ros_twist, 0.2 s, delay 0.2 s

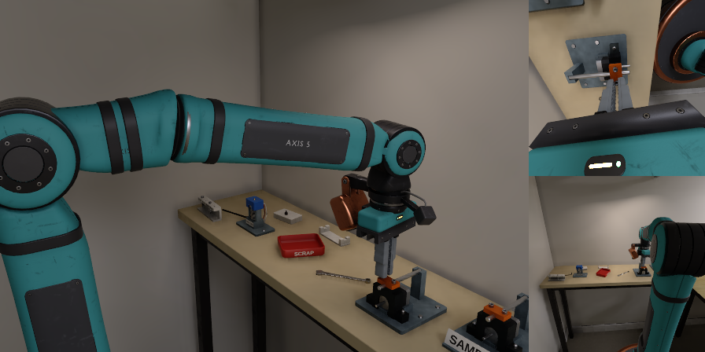R 315 -426 89, 0 0 -100, -76 65 0, 7. Camera -504 -324 526, 94 13 -31, 13 -99 -1

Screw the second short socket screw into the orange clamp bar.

twist: {linear: {x: 0.003, y: -0.002, z: 0.000}, angular: {x: 0.01, y: 0.01, z: -2.09}}
gripper: {position: 0.000}
